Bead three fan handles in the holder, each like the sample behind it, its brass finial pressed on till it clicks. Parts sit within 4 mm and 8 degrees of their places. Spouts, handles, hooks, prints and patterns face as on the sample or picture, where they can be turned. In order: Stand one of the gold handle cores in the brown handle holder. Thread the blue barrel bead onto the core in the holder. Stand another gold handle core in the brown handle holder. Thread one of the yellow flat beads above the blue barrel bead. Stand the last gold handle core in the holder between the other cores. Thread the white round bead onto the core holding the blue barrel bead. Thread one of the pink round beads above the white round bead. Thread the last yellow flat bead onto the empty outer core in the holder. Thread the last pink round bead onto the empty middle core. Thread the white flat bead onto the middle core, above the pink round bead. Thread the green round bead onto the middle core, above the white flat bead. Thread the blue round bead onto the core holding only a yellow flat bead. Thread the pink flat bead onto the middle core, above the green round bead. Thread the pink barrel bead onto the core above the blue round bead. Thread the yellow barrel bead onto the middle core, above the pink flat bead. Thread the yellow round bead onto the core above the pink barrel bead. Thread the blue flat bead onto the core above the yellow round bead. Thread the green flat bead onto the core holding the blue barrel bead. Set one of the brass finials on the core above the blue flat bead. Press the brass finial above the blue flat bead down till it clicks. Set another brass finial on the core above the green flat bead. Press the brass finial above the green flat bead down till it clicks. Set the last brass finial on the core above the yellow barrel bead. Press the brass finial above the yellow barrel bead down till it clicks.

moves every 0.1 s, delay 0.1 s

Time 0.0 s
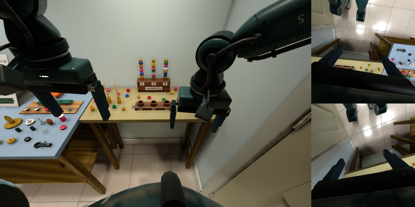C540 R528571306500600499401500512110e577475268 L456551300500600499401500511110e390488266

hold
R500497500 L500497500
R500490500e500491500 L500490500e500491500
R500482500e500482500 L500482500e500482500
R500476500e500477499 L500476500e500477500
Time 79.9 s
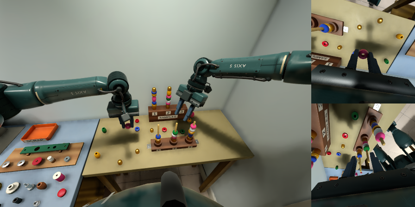C540 R529595340466591476558500419039e589521297 L472602333499600499400499490026e400545306

R530522531500543500500 L550475498
R529522534500543499500 L550476497
R529523537500543499500e508509497 L551476497
R528524539500541500500e503513501 L551477498
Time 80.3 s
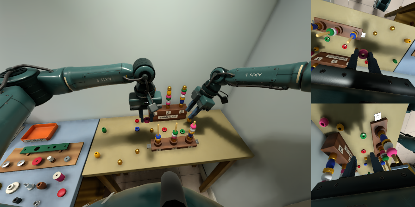C540 R542605353459591500498499400039e598524293 L494591332499600499400499490026e418540315

R527526542500539500500e498521505 L551479498
R525527543500534500500 L550483498
R520527540500527500500 L545489498
R514524530500518500500 L532499498
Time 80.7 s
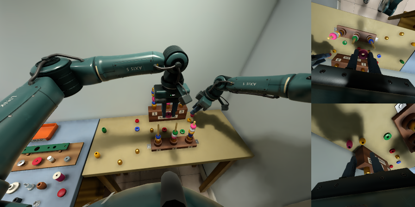C540 R553616370465591520448499415039e597532295 L515583331499600499400499490026e439535319

R507519519500510500500 L519506499
R503510509501504499500 L508507500
hold
hold
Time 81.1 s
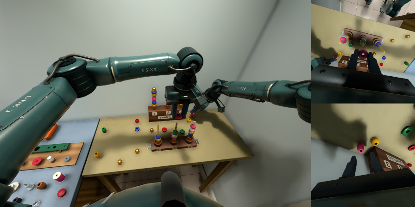C540 R556622378468591525437499423039e591539298 L522585330499600500400499490026e448535319

R499500500500500500500
R500500501500500500497 L500502500
R501502502 L500510500
R501504502 L500518500
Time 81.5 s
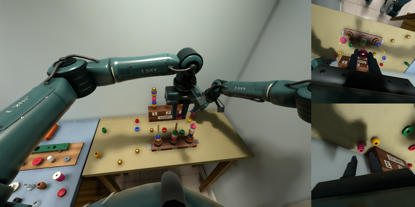C540 R556622378468591525437500423036e591539299 L522585330499600500400499490026e448536319

R501508502 L499521500
R501510501 L499518500
R500512500 L500514500
R500513500 L500512500
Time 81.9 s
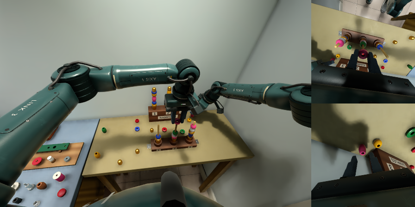C540 R557625378469592525437500423036e590542299 L522593330499600499400499490026e448539319

R500514500 L500515500
R500514500 L500519500
R499511500 L500522500
R500508500 L500522500
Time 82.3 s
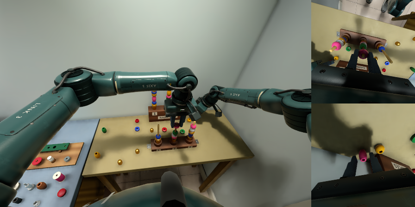C540 R557631378468591525437500422036e589546299 L522600330499600499400499490026e448543319

R500506500 L500519500
R500504501 L500514501
R500503500 L500508500
hold
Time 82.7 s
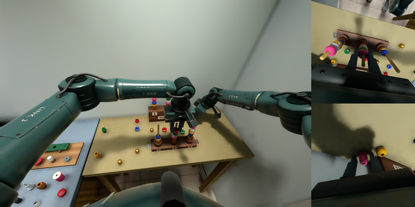C540 R556634379468591525437500422036e588548300 L522607330499600499400499490026e448547319

hold
R500500500500500500484 L500499500500500500514
hold
hold
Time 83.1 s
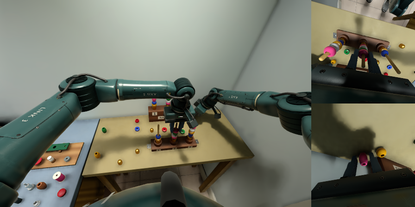C540 R557634379468591525437500423030e588548300 L522608330499600499400499490030e448547319

hold
R500498500500500500495 L500499500
R500491500 L500491500
R499481499 L498480500
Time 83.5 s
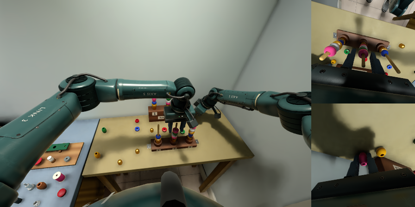C540 R556633378468591525437500422022e588548300 L522607330499600499400499490040e448547319

R496467496500499500500 L492467499
R492457492500497500500 L485461497
R485453486500494500500 L473465494
R478456480499491500500 L461475493
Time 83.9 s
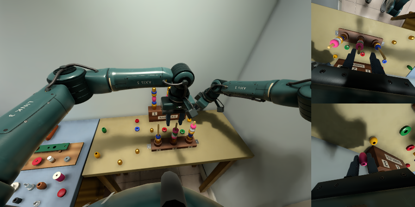C540 R554619376468591525439500421022e592538298 L518593329500600500400500490040e445541319

R472463475499487500500 L452490492
R469469473500484500500 L448501490
R469476472500482501500 L447511490
R470481473500482501500 L447515490
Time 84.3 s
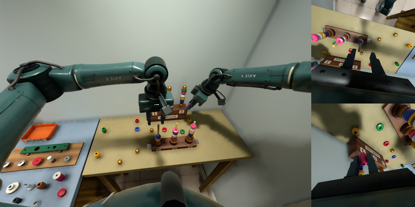C540 R542604366464591518456500410022e595525295 L497590326500600500400500490040e426538317

R472487473499482500500 L447518490
R472488474500482500500 L447518490
R473490475500482500500 L448518491
R474490476500482500500 L449518491500500500496
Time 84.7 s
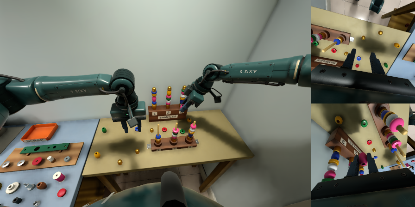C540 R530598354460591508481500402022e595521294 L475597322500600500400500490040e404542309

R474490475499481500500 L448519490
R472489474499481500500 L448519490
R471489473500482500500 L450521491
R470489471500482500500 L451525491
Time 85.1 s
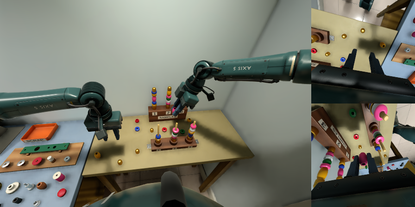C540 R519594344460591496508499400022e592519295 L453605318500600500400500490036e385545293

R468488469500483500500 L455530491
R468488470500484501500 L461532493
R474490475500488500500 L474530496
R482493482499493500500 L487524498e497500494
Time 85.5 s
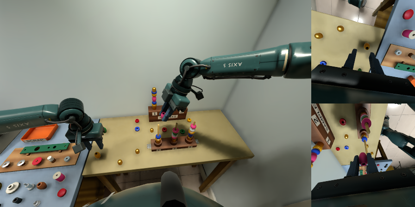C540 R506589331461591487532500405022e587516297 L436618315500600499400500490036e374546277

R491496492499497500500 L496513499
R497499497
hold
hold
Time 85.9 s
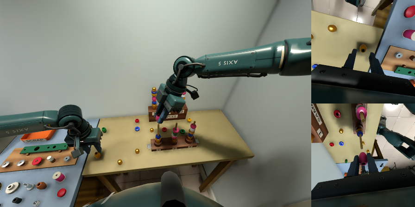C540 R502587328462591484536499407022e584515298 L434622314500600500400500490036e373546275

R500506501 L500505500
R500512501 L501510500
R499512500 L500512500
R500509500 L500511500
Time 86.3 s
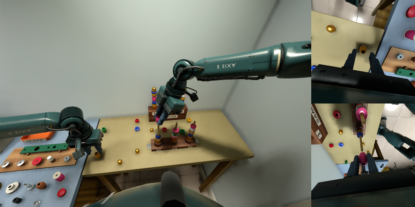C540 R502589328462591484535499407022e584516298 L434624314500600499400500490036e374546276

R500508499 L500510500
R500510500 L500510500
R500515500 L500509501
R500520500 L500509500
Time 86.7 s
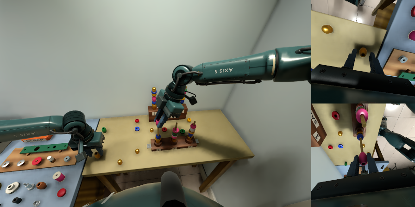C540 R502594328462591484535499406022e583518299 L434629314500600499400500490036e374548276

R500524500 L500508500
R500525500 L500506500
R500524500 L500504500
R500522501 L500504500
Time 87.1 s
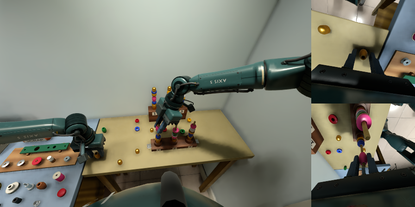C540 R502604328462591484536498407022e582523301 L434632314500600499400500490036e375549277

R500518500 L500503500
R500513500 L500503500
R501507500
hold
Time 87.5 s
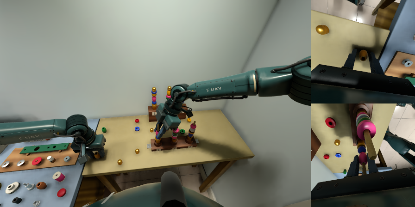C540 R502611328462591484535499406022e581527302 L434633314500600499400500490036e375549278

R500500500
R500500500501500500514 L500500500500500500483
hold
hold
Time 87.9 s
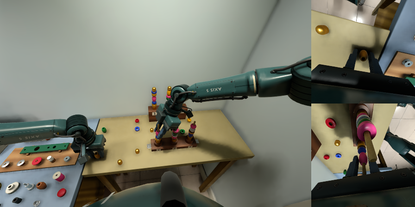C540 R502611328462591485535499407031e581528302 L434634314500600499400500490028e375550278

hold
R500498500 L500498500500500500494
R500491500 L501491500
R500480500 L503481500
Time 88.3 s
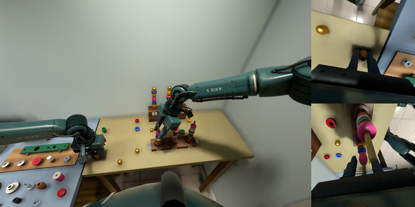C540 R502611328462591485535499406036e581527302 L434633314500600499400500490022e375549277

R502467502500501500500 L512470502
R505460504500502500500 L522462505
R511464510500505499500 L533462506
R519475516500509497500e507480492 L540465507
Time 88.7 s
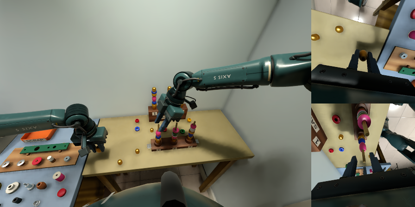C540 R504597329462591486533500406036e584521300 L440620316500600500400500490022e376547279

R524488521501513496500 L544470509
R527498524501516495500 L546473509
R528504525501517494500 L547477509
R529507525501518494500 L548477509
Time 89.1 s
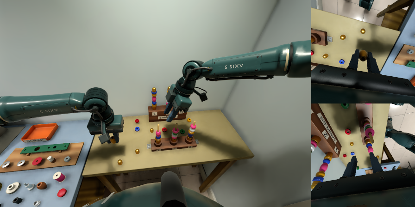C540 R514593338466594494514499401036e587515297 L459608319500600500400500490022e386546294

R530509525500518494500 L548478509e542492534
R532510526500518495500 L549478509e543489531
R536511530500517495500 L549478509
R540512533499515495500 L549478509
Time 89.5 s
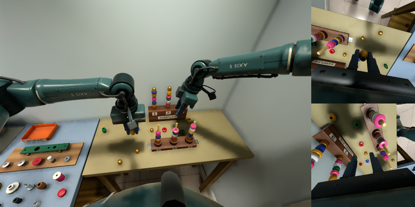C540 R527596349473596503488499401036e588514296 L479598323499600500400499490022e403543308

R541514534499512496500 L549478509
R540517533500508497500e503524506 L549479509
R534525527500505498500e503532507 L549480509
R526533521e498531507 L550482509500500500500
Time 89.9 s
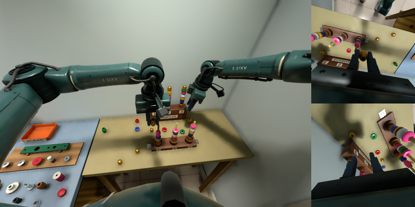C540 R544603363479598505472499404036e588521298 L500589326499600499400499490022e423539317

R516542513e495533507 L548487509
R508546508e493531505 L544492509
R503540503 L531501506
R500527501 L517507503
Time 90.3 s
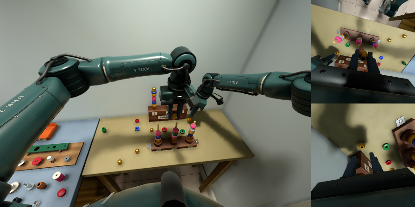C540 R550620368479598505471499404036e587534301 L519584330499600499400499490022e444535319

R499513500 L506507501
L502503501
R500500500
hold
R500501500500500500503 L499502500
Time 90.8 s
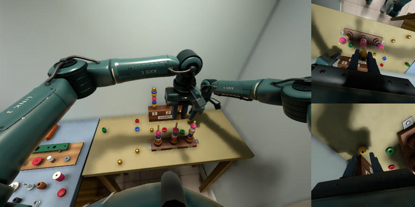C540 R550625368480598505472499404036e585539301 L522586330499600500400499490022e448536319

R500505500 L499507500
R500509500 L500512500
R500511500 L500513500
R500511500 L500512500
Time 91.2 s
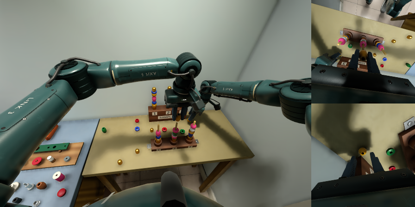C540 R550627368480598505472499404039e585541301 L522589330499600500400499490022e448538319

R500511500 L500510500
R500510500 L500510500
R500508500 L500513500
R500506500 L500517500
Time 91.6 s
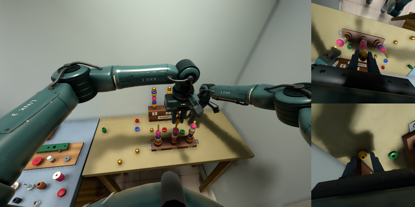C540 R550632368479598505472499404039e584544302 L522593330499600500400499490022e448540319

R500505500 L500518500
R500504500 L500517500
R500504500 L500514500
R500503500 L500511500
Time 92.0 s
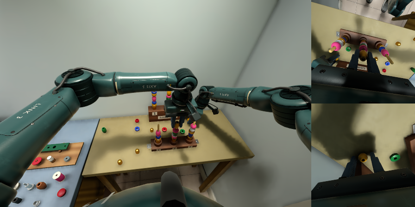C540 R550634368480598505472499404039e583545302 L522601330499600500400499490022e448544319

L500506500
hold
hold
R500500500500500500481 L500500500500500500514
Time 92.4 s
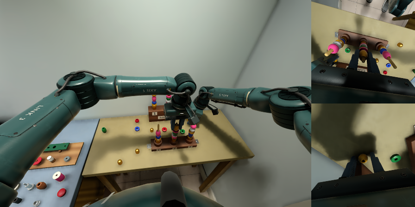C540 R550635368479598505472499404039e583546302 L522604330500600500400500490022e448545319

hold
hold
hold
hold
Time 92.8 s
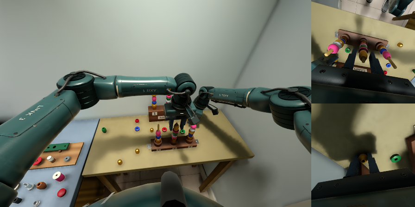C540 R550635368479598505472499404025e583546302 L522604330500600500400500490036e448545319

hold
R500499500500500500494 L500498500
R500492500 L500491500
R500482500 L499483501
R500467500 L494475502
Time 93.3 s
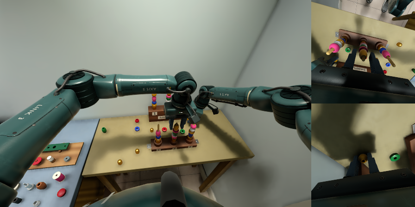C540 R550633368480598506472499404024e583545302 L522601330500600500400499490036e448544319

R500456500 L489472505500500500504
R499450499 L481480509
R496450496 L474491512
R489455491499498500500 L465506516
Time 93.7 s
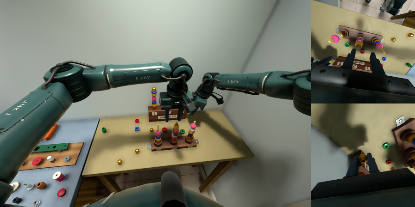C540 R550614368480598506471500404024e587534300 L516592333500600500400500490040e444539319

R482462485499495500500 L461517519
R473471478500491500500 L459525519
R467478472500488500500 L461529518
R463485470500485500500 L463530518
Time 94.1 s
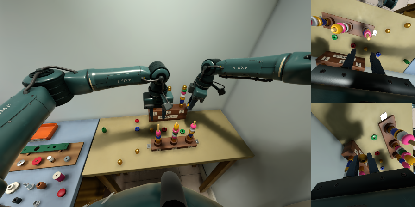C540 R541600360479598504480500402024e589522298 L500599341500600499400500490040e430542318

R463488469500483500500 L463532517
R463490469499482500500 L464533517
R464491469499482500500e487488502 L466533516
R463491469500482500500 L468535515
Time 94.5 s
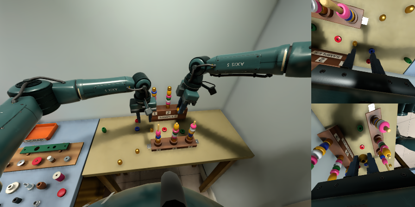C540 R525594347479598498505499400024e587516297 L485613348500600499400500490040e420548315

R463490468500483500500 L472535513
R463489468500484500500 L481530509
R465490470499487500500 L491521505
R472493477499491500500 L496511502
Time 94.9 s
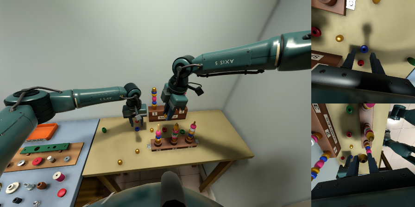C540 R510590334481598494529499404024e580512298 L475627353500600499400500490040e415554312

R480495484500495501500
R490497492500498501500 L500500500
hold
hold
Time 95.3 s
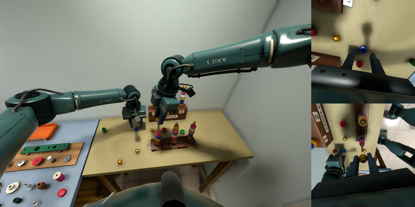C540 R503588328481598492535499406024e576510299 L475628353500600499400500490040e414555312

hold
R500506500 L500503500
R500512500 L500507500
R500512500 L500509500
R500509501 L500509500
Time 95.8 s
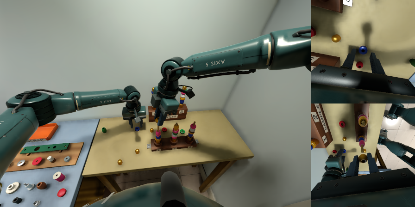C540 R503591328480598492535499406024e575511299 L475630353500600499400500490040e415556312

R500509500 L500508500
R500510500 L500507500
R500513500 L500506500
R500516500 L500505500
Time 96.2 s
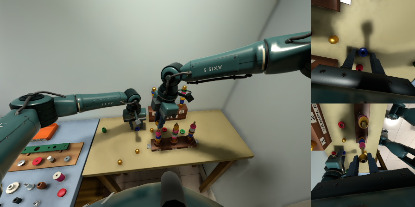C540 R503595328481598492535499406024e575513300 L475633353500600499400500490040e415558312

R500518500 L500504500
R501517500 L500503500
R500513500 L500502500
R500509500500500500514 L500502500500500500482
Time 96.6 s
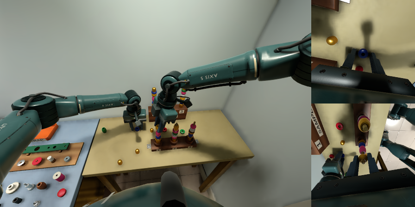C540 R503602328481598492535499406024e574516301 L475635353500600499400500490040e416558312

R500505500
hold
R500500500
hold
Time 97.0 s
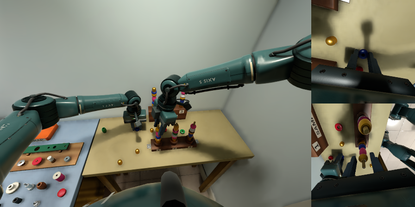C540 R503604328481598492535499406038e574518302 L475635353500600499400500490027e416559312

L500500500500500500494
R500498500 L500499500
R500491500 L500495500
R502481501500499500500 L501488499
R507472504500496500500 L503479498
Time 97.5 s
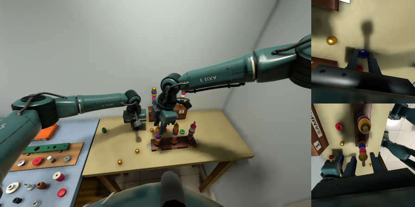C540 R503603328481598492535499406038e574517301 L475635353500600499400500490026e416558312

R514469508500492500500 L505472496
R524477514500483500500 L510466492
R534489519500474500500 L514464488
R541502523500466500500 L518463485
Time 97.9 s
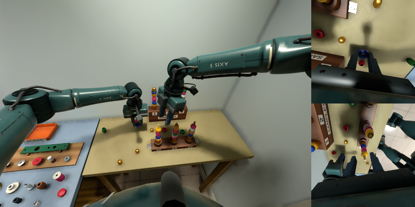C540 R510591333482598488552499414038e579514299 L478622351500600500400500490026e414553312

R544514524500461500500 L520464483
R541525523500462500500 L523464480
R536535520500468500500 L525465479
R528543516501477500500 L527465478
